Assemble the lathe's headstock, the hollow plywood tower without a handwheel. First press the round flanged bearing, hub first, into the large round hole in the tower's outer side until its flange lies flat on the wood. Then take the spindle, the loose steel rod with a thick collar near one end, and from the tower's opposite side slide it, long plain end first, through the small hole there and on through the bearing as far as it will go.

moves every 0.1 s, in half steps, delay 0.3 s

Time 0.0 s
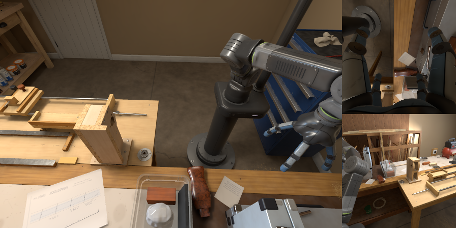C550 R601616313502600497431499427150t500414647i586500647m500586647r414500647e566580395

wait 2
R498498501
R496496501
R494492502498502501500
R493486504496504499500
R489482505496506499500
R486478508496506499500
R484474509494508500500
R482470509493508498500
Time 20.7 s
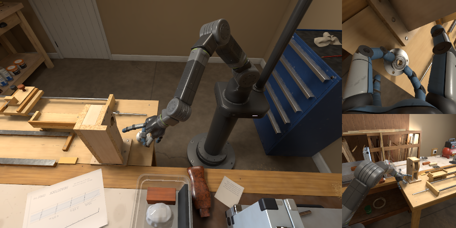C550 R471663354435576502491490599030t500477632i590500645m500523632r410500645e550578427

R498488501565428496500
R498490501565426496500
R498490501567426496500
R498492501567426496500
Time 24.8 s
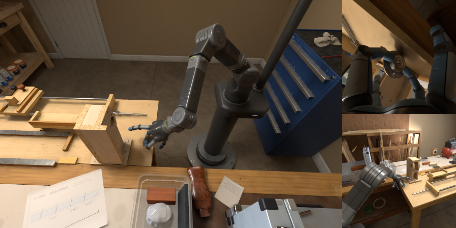C550 R475669354433574510483499401030t500477632i590500645m498523631r410500645e545583425

R499518502
R490514503
R487510504
R485508504e488512503
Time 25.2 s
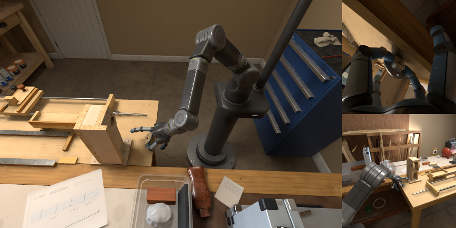C550 R477672353433574510485500401029t500477631i590500645m499523631r410500645e545583424

hold
hold
hold
hold
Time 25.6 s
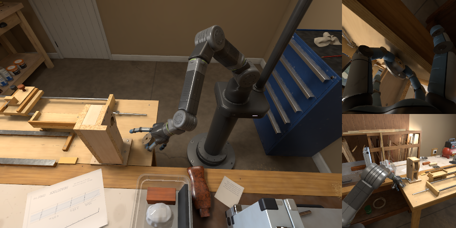C550 R475673353434574510485500401029t500477631i590500645m499523631r410500645e544585424

Rt500511493m502483490
Rt500504498m501493497
Rt500499500m499500500
Rt500499500m500501500
Rt500498500m500502500
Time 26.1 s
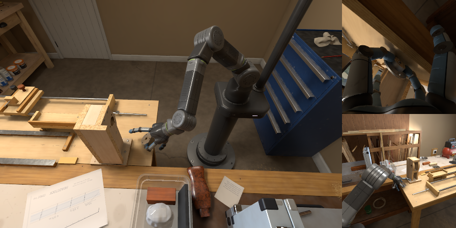C550 R475673354434574510485500401029t500477631i590500645m500523631r410500645e544585424

Rt500498500m500502500
Rt500494500i505500498m500506500r495500498
Rt500489505i514500492m500513506r486500492
Rt500485512i517500491m500518513r483500491
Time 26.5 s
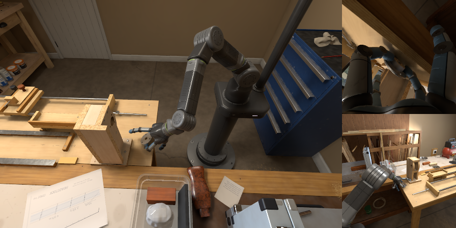C550 R475673354434575510485500401033t500475632i590500645m500524632r410500645e543585424

Rt500480514i516500490m500521514r484500490
Rt500477510i512500491m501526511r488500491
Rt500473504i506500495m502529505r494500495
Rt500477501i507500494m503526502r493500494
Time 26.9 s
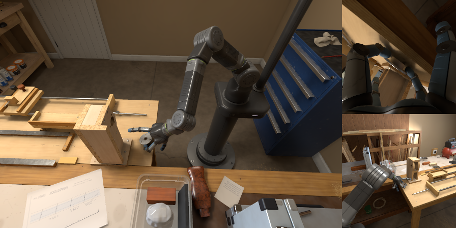C550 R475673354434574510485500401054t500465637i601500639m499535637r399500639e543585424

Rt500484498i505500495m504519499r495500495
Rt500484500i504500496m504510498r496500496
Rt500493502m504496499
Rt500502502m504492499
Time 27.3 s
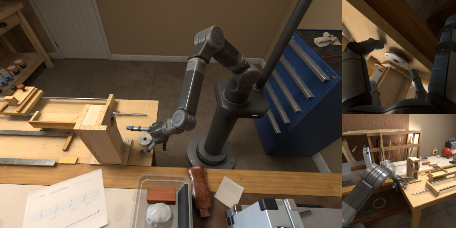C550 R475672353433574510485500401103t500444645i611500633m497563648r389500633e544585424

Rt500508502m503489500
Rt500511501i499500501m503491501r501500501
Rt500523500i496500504m503475500r504500504
Rt500534496i494500505m503460495r506500505
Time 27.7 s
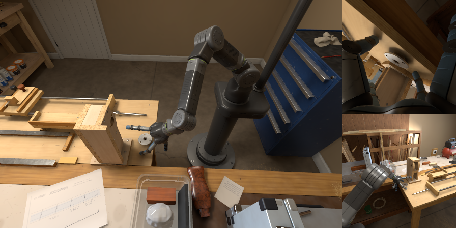C550 R475672353434574510485500401118t500434646i614500629m497568647r386500629e544585424

Rt500533494i494500505m503459492r506500505
Rt500522495i494500505m503471491r506500505
Rt500519490i494500505m501485495r506500505
Rt500513493i493500505m501497500r507500505
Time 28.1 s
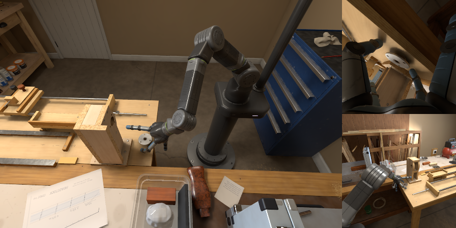C550 R474672354434574511485501401082t500449646i612500632m497547647r388500632e544585424

R503506497t500502496i493500505m500511504r507500505
R506500498t500495500i497500502m502516505r503500502
R506498498i502500499r498500499
R508496498t500490504i506500495m503522504r494500495
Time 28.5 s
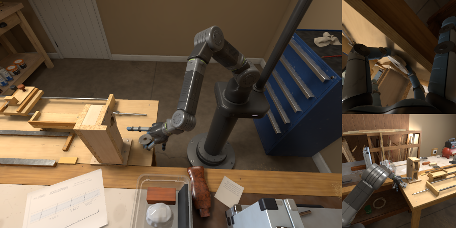C550 R475673354434574511485501401044t500467640i605500638m498527642r395500638e544585424

R508496498t500491507i511500491m504512502r489500491
R510494497t500488506i511500491m505515501r489500491
R510494497t500486504m505517500
R508494498t500484501m503519499
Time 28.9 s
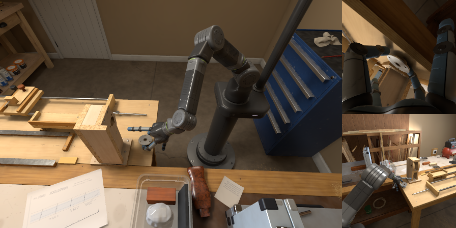C550 R475672354434574510485500401062t500462640i603500638m497540646r397500638e544584425

R506496498t500490500m502516499
R504496499t500497500m500506499
Rm499496500
Rm498493501
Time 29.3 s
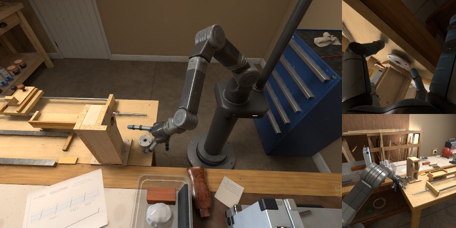C550 R476671353434574510485500401098t500445647i614500630m501559647r386500630e545583425

Rm499493501
R501498502
hold
hold
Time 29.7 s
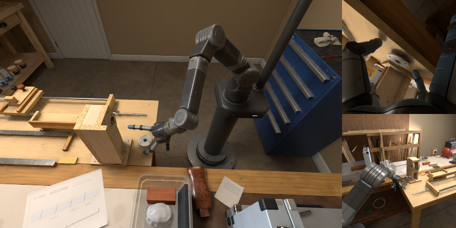C550 R477671353434575510485500401104t500442647i614500630m501562646r386500630e545583424

R500500500
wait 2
Rt500499500i499500500m500501500r501500500
Rt500492502i493500506m500508502r507500506
Rt500482502i483500512m500518502r517500512
Rt500478500i476500515m500524500r524500515
Rt500482498i478500512m500520498r522500512
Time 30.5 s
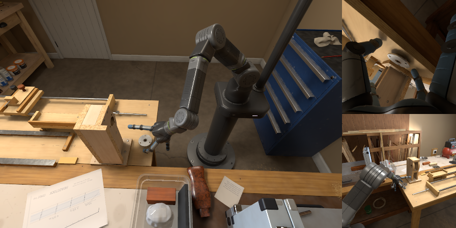C550 R477670353434575510485500401101t500442647i614500630m500558647r386500630e545583425

Rt500489498
Rt500494499
hold
hold
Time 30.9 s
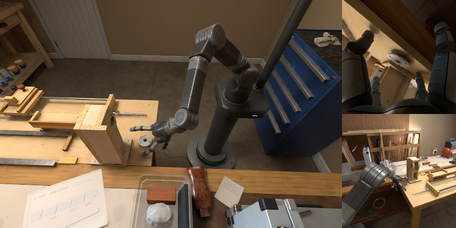C550 R477670353434575510485500401146t500420648i592500644m500581648r408500644e545583425

R502494499499504496500t500511500i494500500m500495500r506500500
R501486498495508491500t500513500i488500500m500489500r512500500
R501478498492514486500i488500500m500489500r512500500
R499472498491518482500t500507500i489500500m500490500r511500500
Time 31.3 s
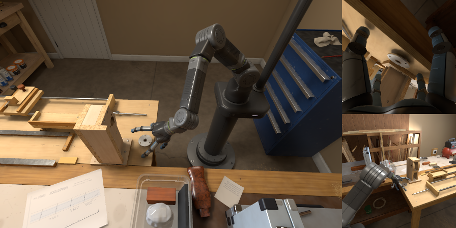C550 R477670353434575510485500401150t500413647i587500646m500586647r413500646e545583425

R499466496488522478500t500506500i488500500m500489500r512500500
R499462496487524475500i488500500m500489500r512500500
R499462498486526471500t500505500i488500500m500490500r512500500
R499462496486528471500t500506500i488500500m500490500r512500500
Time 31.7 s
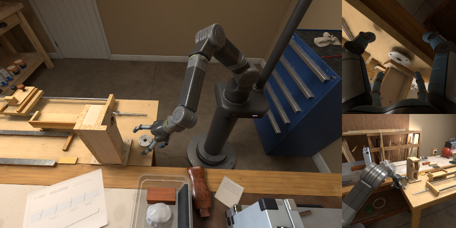C550 R477668353439578511479498402131t500427647i573500647m500574647r427500647e545583425

R497466497486528471500t500507500i488500500m500489500r512500500
R495470495484528471500t500508500i488500500m500489500r512500500
R491480498483528469500t500509500i489500500m500489500r511500500
R487486499483528469500t500509500i495500500m500490500r505500500
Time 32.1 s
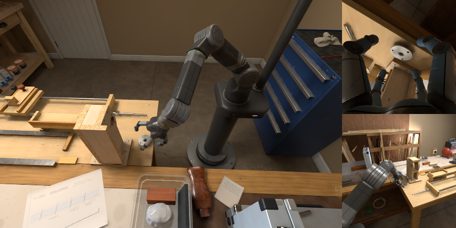C550 R478663353452587513466495406112t500434647i559500647m500561647r441500647e544585426

R485492500485528469500t500509500i496500500m500495500r504500500
R483494498486528471500t500509500m500496500
R483498498486528471500t500503499i493500499m500494499r507500499
R483498498486528471500t500511498i481500496m500480496r519500496
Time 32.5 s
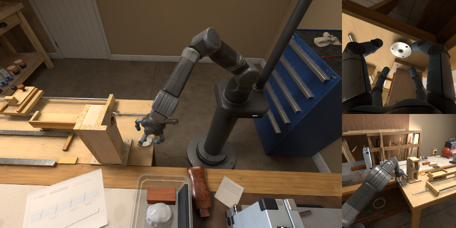C550 R477659352468594511451494413089t500444647i547500647m500549647r453500647e541588425

R485500498486526473500t500503500i501500500m500500499r499500500
R485500498487524477500i505500501m500505500r495500501
R487500499488520480500
R490500501491516484500m500505501
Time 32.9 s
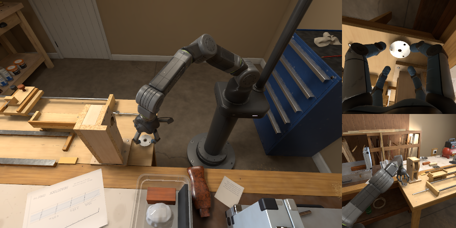C550 R475658352485599507438496422072t500453646i540500646m500540646r460500646e537594423

R494500500495510489500
R496500499496506493500
R498500501
hold
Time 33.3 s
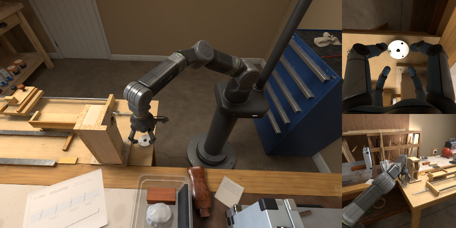C550 R473658352497600502429499430074t500455647i544500647m500544646r456500647e535600420

hold
hold
hold
hold
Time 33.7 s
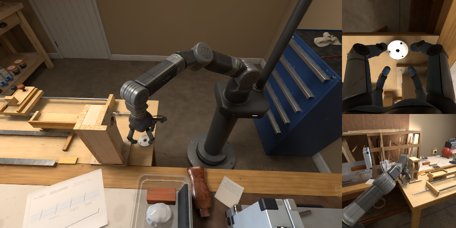C550 R473658352500600500427500431075t500455647i544500647m500545647r456500647e534601419

hold
R500506500500504500500
R500514500500508500500
R501524502500514500500
R501530502500518500500
R502534501500520500500
R501536502500518500500
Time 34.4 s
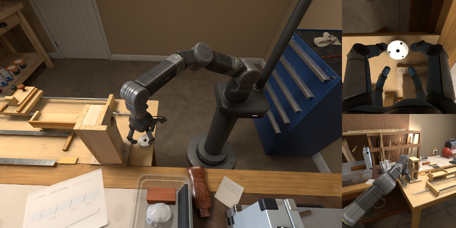C550 R473659352500600500426500433075t500455647i544500647m500545647r456500647e534601420

R501534502500514500500
R501530502500510500500
R500524500
R500520500
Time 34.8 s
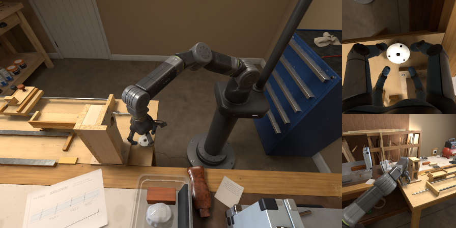C550 R473664352500600500420500441075t500455647i544500647m500545647r456500647e534602421

hold
hold
hold
hold
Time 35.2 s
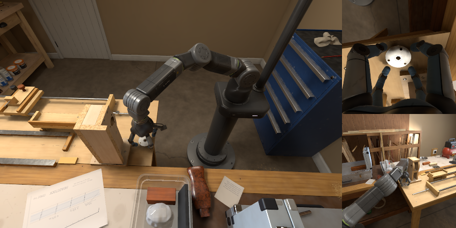C550 R473668352500600500418500443075t500455647i544500647m500545647r456500647e533603421

Rt500503500i497500500m500497500r503500500
Rt500506500i495500500m500495500r505500500
R500500500i495500500r505500500
Rt500506500i495500500m500495500r505500500
Rt500506500i495500500m500495500r505500500
Rt500506500i495500500m500495500r505500500
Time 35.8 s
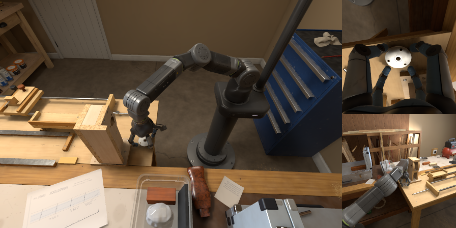C550 R473669352500600500418500443068t500459647i541500647m500542647r459500647e533603421

Rt500500499i495500500m500495500r505500500
Ri495500500m500499500r500500499
Rt500505499i495500499m500495499r505500499
Rt500509498i492500497m500491497r509500497
Ri492500497
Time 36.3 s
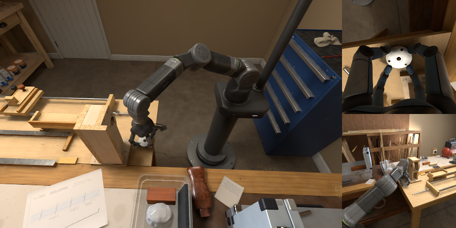C550 R473668352500600500418500443058t500463647i536500647m500537647r463500647e533603421

hold
Rt500504499i493500498m500494498r508500498
Rt500504499i492500498m500492498r509500498
Rt500505499i491500498m500491498r510500498
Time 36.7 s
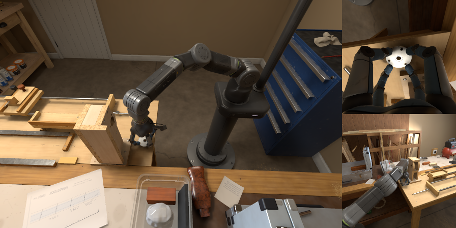C550 R473668352500600500418500443047t500470645i532500646m500533645r466500646e533603421

Rt500506498i489500497m500490497r511500497
Ri488500496m500488496r513500496
Rt500507498i487500496m500487496r514500496
Rt500508497i486500495m500486495r515500495
Rt500509496i484500494m500485494r517500494
Rt500510496i483500494m500483494r518500494
Rt500511496i482500493m500482493r519500493
Rt500512496i481500493m500481493r520500493
Rt500513495i479500492m500480492r522500492
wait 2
R500496500
R502488499
R502474499499502502500
R504460499498502507500
R510452497496506516500
R517450495493508527500
R526448491488512541500
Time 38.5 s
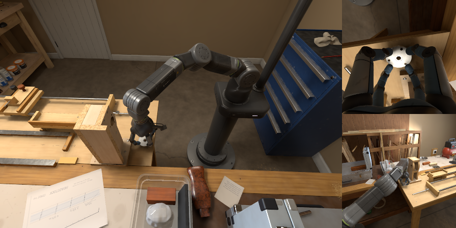C550 R473667352500600500418500443047t500470646i532500646m500533646r467500646e533603421

R532448489485516550500
R538450487482518557500
R540452489481520559500
R540452489482520561500
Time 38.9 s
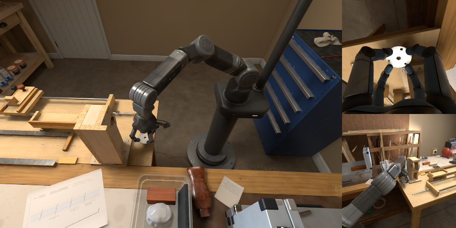C550 R474660351488599497416488447047t500470646i532499646m500533646r467500646e537594426

R540454489480520562500
R540454487480520562500
R537454485480520562500
R529452486482520561500
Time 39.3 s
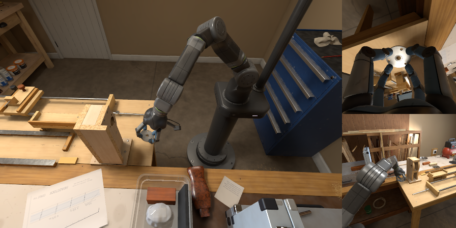C550 R479652349458590491420458458047t500470646i532499646m500533646r467500646e549578433

R521450486482520561500e560470469
R511448487480520562500
R503446487480520564500
R496444487480520564500
